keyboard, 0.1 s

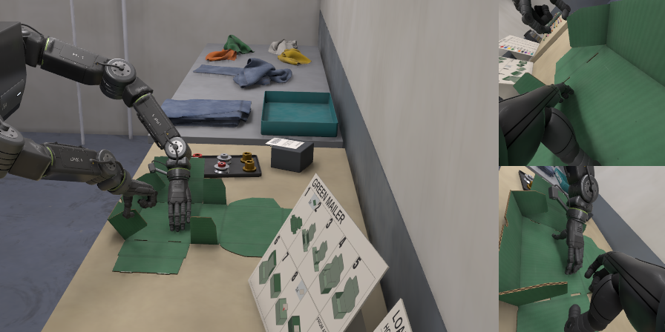R -261 696 1481, 11 99 10, 71 -15 69, 29, tips 13 11 90, 13 68 91, 6 36 62, -8 34 56, -17 33 50. L -196 791 1627, 1 100 -2, -8 2 100, 81, tips 13 32 88, 18 -110 89, 3 -112 90, -10 -111 87, -26 -104 71. Base. Camera 787, 1 36 93, 100 -2 0

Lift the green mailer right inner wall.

R> a9 f12 s17 e3 x1
